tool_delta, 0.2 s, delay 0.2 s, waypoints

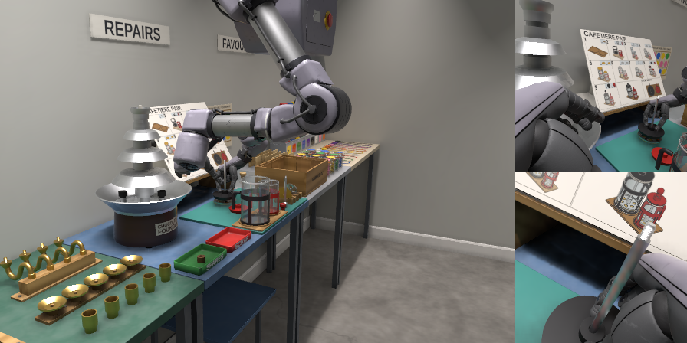R -121 446 1586, -8 95 -29, -93 3 36, 13, tips 16 27 125, 22 67 126, 5 45 65, -12 42 58, -28 39 52. L -139 271 1141, 37 68 63, 69 25 -68, 96, tips 15 11 123, 26 -103 125, 5 -104 125, -16 -104 122, -40 -101 104. Base. Camera 513, 0 23 97, 100 -1 0

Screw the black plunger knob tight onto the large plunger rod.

R500501499499501500511t499492500i501507500m500499509r500498507l500498507 L500500500499499500500t500500501i500498500m500500500r500500500l500500500 B500500500
